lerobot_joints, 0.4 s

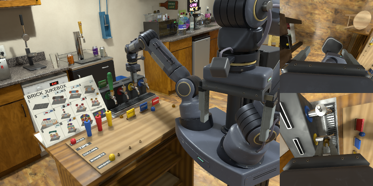R joints 58 33 -37 60 19 73 74, 163 -742 164, 0 0 -100, -29 96 0, 20. L joints -18 -5 -21 79 -22 104 17, 331 369 429, 0 0 -100, 42 -91 0, 110. Torso joints 514. Base. Camera 631 677 674, -31 -87 -38, -93 36 -8
{"right_j1.pos": 57.7, "right_j2.pos": 32.6, "right_j3.pos": -37.1, "right_j4.pos": 59.8, "right_j5.pos": 18.9, "right_j6.pos": 73.0, "right_j7.pos": 73.7, "right_grip.pos": 18, "left_j1.pos": -18.2, "left_j2.pos": -5.3, "left_j3.pos": -21.0, "left_j4.pos": 79.2, "left_j5.pos": -22.4, "left_j6.pos": 103.8, "left_j7.pos": 16.6, "left_grip.pos": 100, "t1.pos": 514.4, "forward.pos": 0.0, "left.pos": 0.0, "turn_left.pos": 0.0}

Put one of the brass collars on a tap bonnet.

{"right_j1.pos": 57.7, "right_j2.pos": 32.8, "right_j3.pos": -37.1, "right_j4.pos": 60.2, "right_j5.pos": 19.0, "right_j6.pos": 72.2, "right_j7.pos": 73.6, "right_grip.pos": 31, "left_j1.pos": -18.2, "left_j2.pos": -5.3, "left_j3.pos": -21.0, "left_j4.pos": 79.2, "left_j5.pos": -22.4, "left_j6.pos": 103.8, "left_j7.pos": 16.7, "left_grip.pos": 100, "t1.pos": 514.4, "forward.pos": 0.1, "left.pos": 0.0, "turn_left.pos": 0.0}
